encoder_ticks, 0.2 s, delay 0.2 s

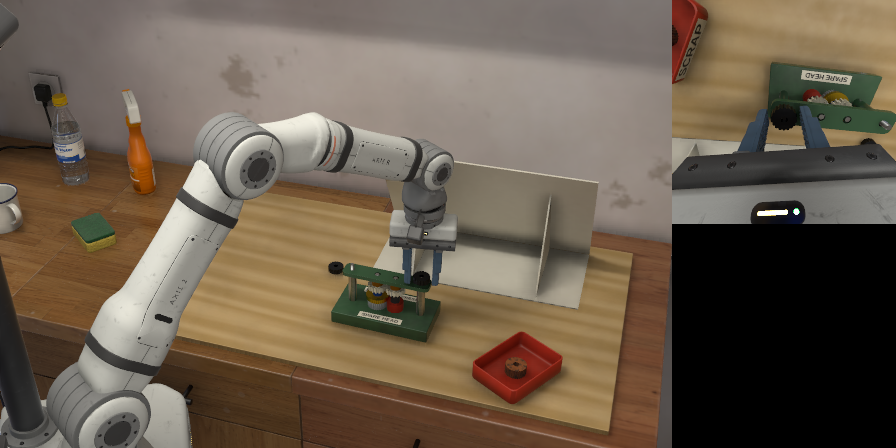R joints -27 35 83 0 62 -43, 599 270 121, -1 0 -100, -94 35 1, 37. Torso joints 517. Base. Camera 230 -961 1077, 15 82 -55, 98 -19 -2
1746,2443,2996,2052,2755,1554,37,517,0,0,2048

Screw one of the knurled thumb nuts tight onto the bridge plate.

1746,2443,2996,2051,2755,971,37,517,0,0,2048
